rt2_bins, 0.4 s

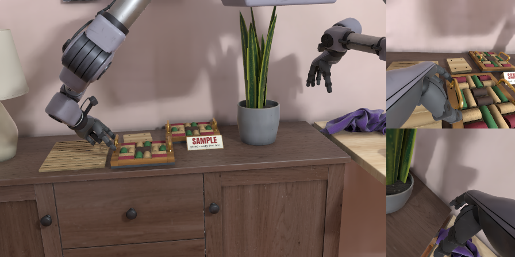R 301 -328 185, 0 1 -100, 100 0 0, 96, tips 15 -12 123, 26 105 124, 5 106 125, -16 106 122, -40 102 103. L 340 398 55, -12 -63 -76, -99 8 9, 46, tips 12 -5 124, 24 -86 126, 5 -45 63, -12 -43 56, -28 -41 50. Base. Camera -1003 505 499, 92 -26 -29, -28 -96 -3

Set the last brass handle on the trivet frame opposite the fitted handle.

0 128 128 128 128 128 128 0 128 128 128 128 128 128 128 128 128 128 128 128 128 128 128 128 129 127 103 135 126 174 128 128 128 128 128 128 128 128 128 128 128 128 128 128 128 128 128 128
